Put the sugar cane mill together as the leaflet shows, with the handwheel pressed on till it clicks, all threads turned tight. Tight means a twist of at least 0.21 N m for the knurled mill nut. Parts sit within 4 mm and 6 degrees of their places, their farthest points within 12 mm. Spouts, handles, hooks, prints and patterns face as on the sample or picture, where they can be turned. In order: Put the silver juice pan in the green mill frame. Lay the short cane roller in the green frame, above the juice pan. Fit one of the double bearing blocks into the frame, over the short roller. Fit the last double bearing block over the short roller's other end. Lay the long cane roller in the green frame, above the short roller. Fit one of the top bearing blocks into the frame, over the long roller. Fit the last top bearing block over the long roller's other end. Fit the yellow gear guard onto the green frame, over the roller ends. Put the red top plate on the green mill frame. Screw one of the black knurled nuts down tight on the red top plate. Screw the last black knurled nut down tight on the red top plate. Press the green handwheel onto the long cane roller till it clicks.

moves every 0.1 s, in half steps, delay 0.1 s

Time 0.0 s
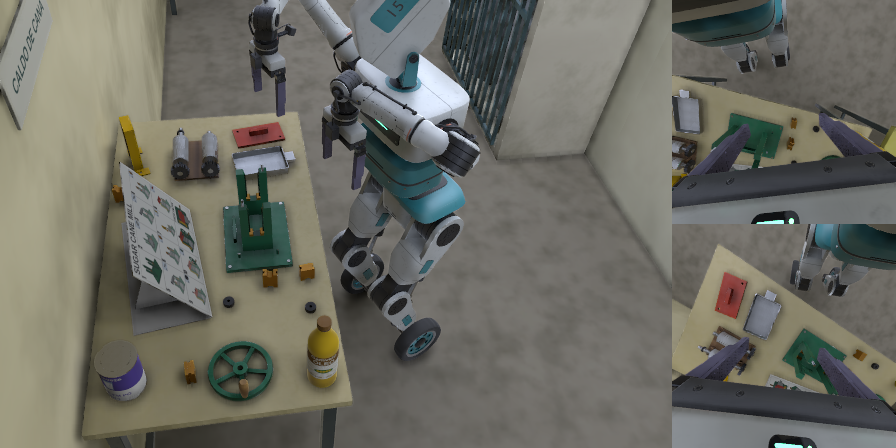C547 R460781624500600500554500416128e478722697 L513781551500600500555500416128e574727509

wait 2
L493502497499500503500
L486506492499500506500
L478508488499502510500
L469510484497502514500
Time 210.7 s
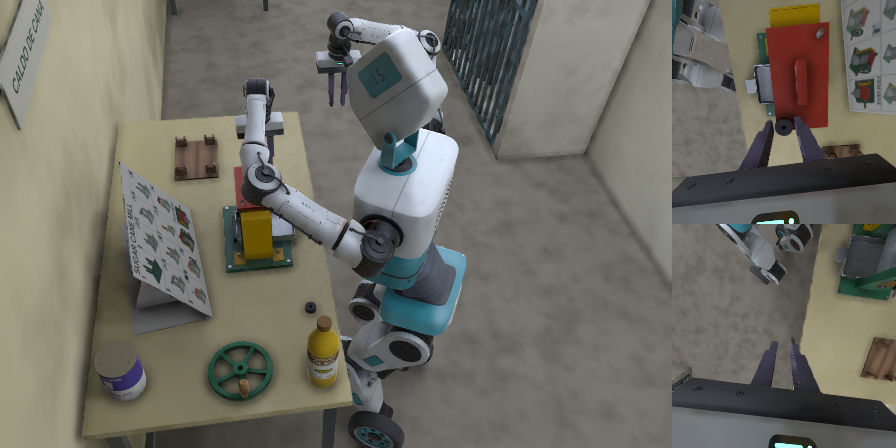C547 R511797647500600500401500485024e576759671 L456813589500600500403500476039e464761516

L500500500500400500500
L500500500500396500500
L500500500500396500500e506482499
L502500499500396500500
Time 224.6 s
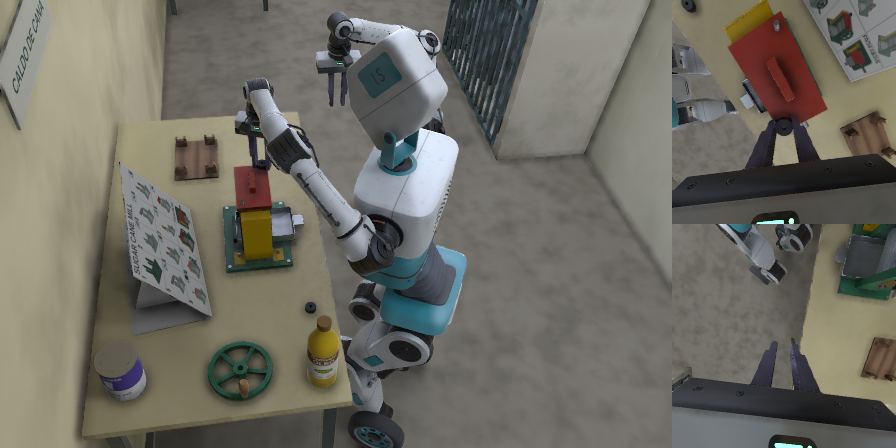C547 R511797647500600500401500485024e576759671 L456813589500600500405500530029e481737518

L500500500500604500500
L500500500500604500500e485514495
L500500500500604500500
L500500500500604500500
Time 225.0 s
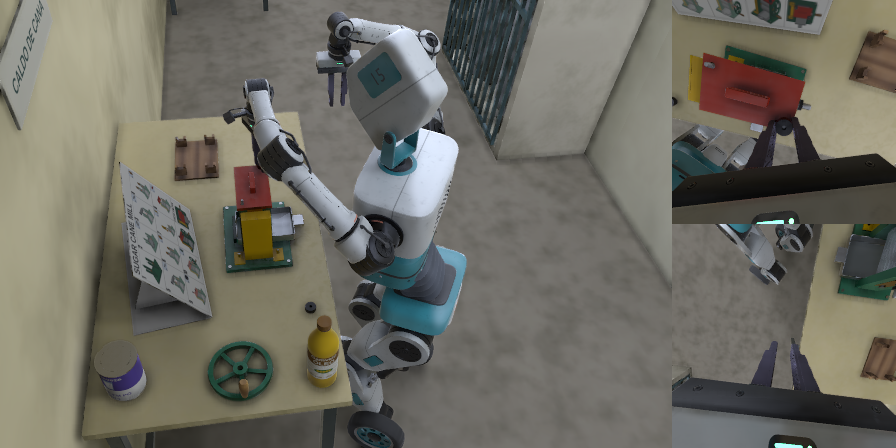C547 R511797647500600500401500485024e576759671 L456813589500600500454500589029e476741517

L500500500500604500500
L500500500500604500500
L500500500500604500500
L500500500500604500500
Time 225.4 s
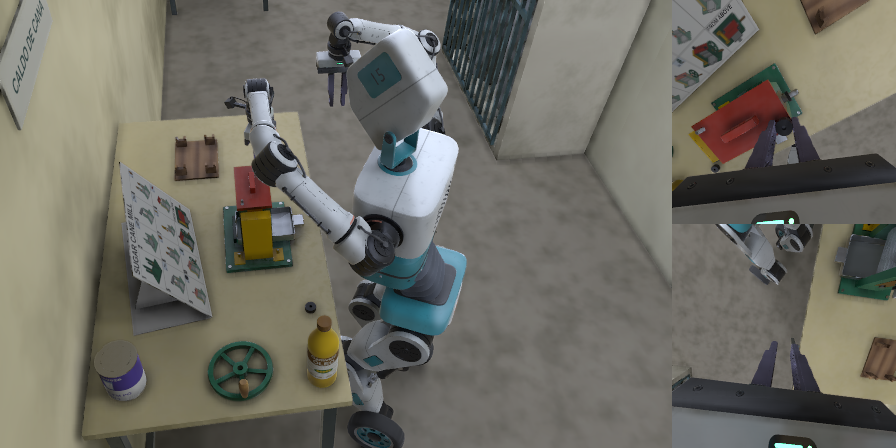C547 R511797647500600500401500485024e576759671 L456814589500600500530500595029e473745516

L500500500500604500500
L500500500500604500500e493510497
L500500500500604500500
L500500500500604500500
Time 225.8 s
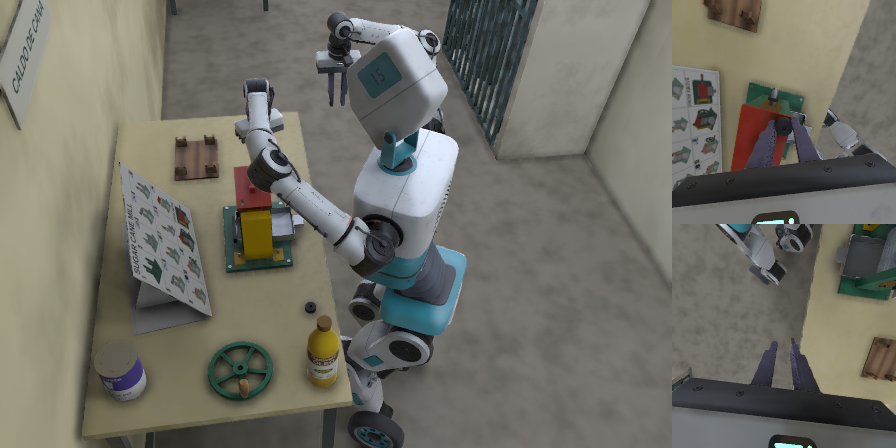C547 R511797647500600500401500485024e576759671 L456814589500600500589500546029e470749515

L500500500500596500500
L500500500500560500500
L500500500500522500500
hold
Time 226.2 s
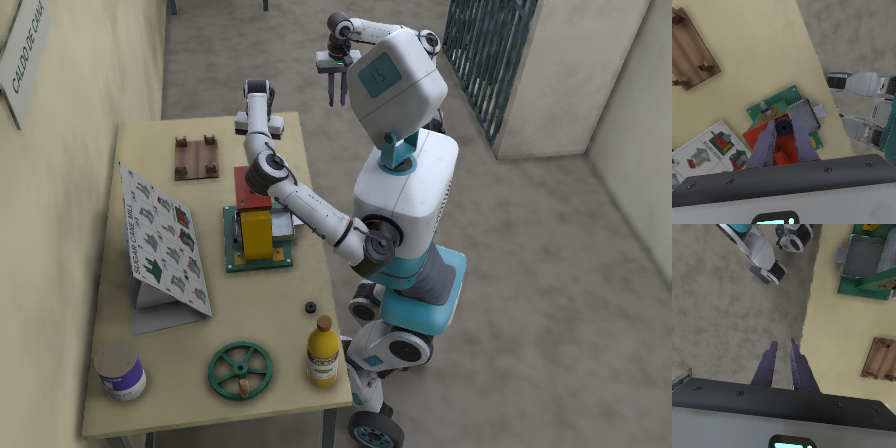C547 R511797647500600500401500485024e576759671 L456814589500600500598500483029e468752515

hold
L500500500500542500500
L500500500500586500500
L500500500500602500500
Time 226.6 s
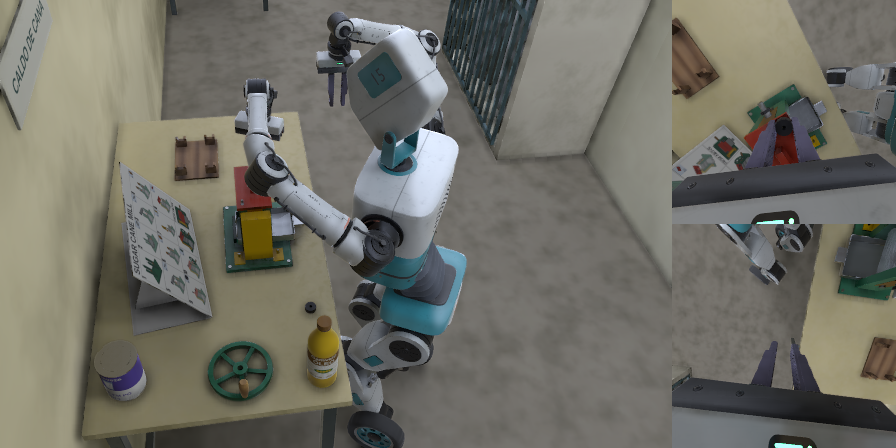C547 R511797647500600500401500485024e576759671 L456814589500600500595500469029e468752515

L500500500500602500500
L500500500500604500500
L500500500500604500500e496508498
L500500500500602500500
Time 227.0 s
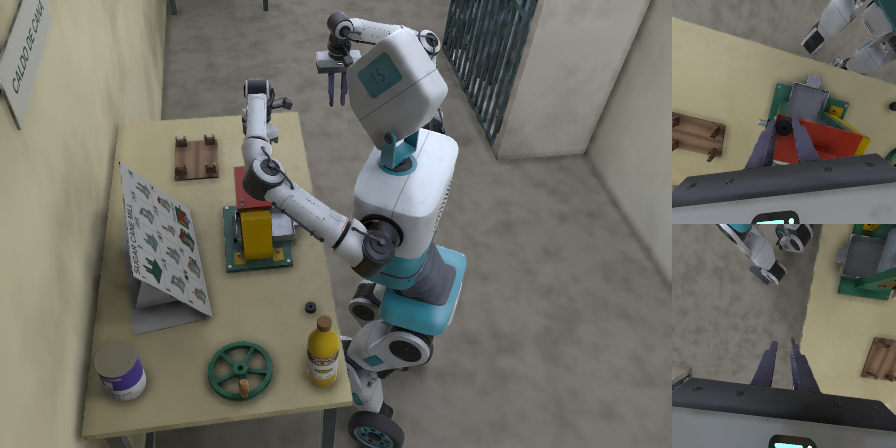C547 R511797647500600500401500485024e576759671 L456814589500600500546500411029e466756515

L500500500500602500500
L500500500500604500500
L500500500500604500500
L500500500500604500500
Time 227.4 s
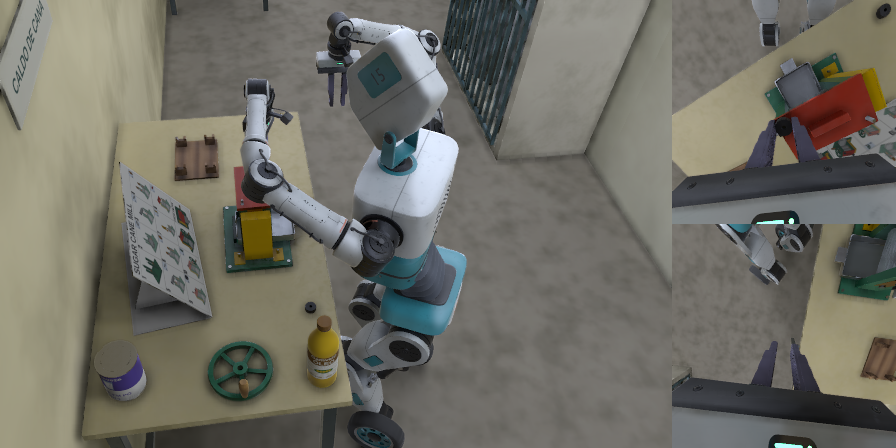C547 R511797647500600500401500485024e576759671 L456814589500600500470500405029e465758515

L500500500500604500500
L500500500500602500500
L500500500500596500500
L500500500500560500500
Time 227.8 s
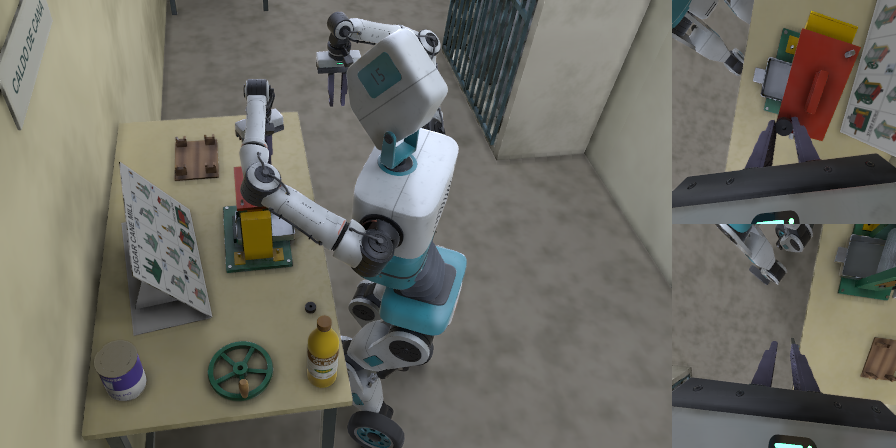C547 R511797647500600500401500485024e576759671 L456814589500600500412500453029e464761516

hold
L500500500500504500500
hold
hold
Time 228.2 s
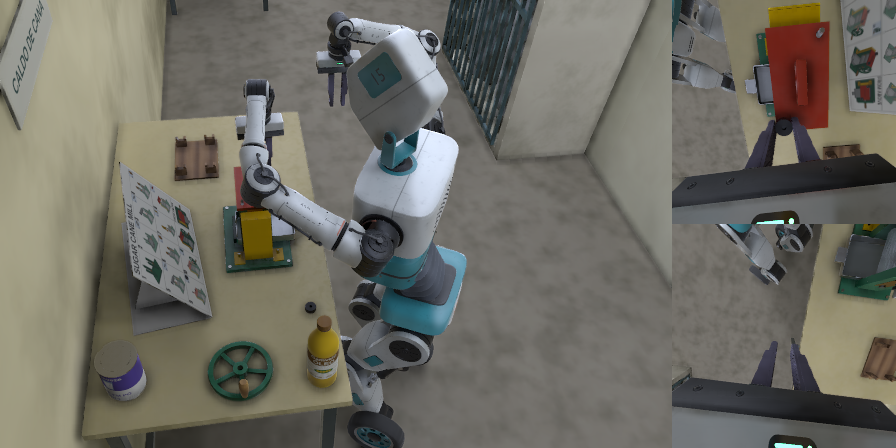C547 R511797647500600500401500485024e576759671 L456814589500600500402500479029e464762516

L500500500500498500510
hold
L500500500500500500500
hold
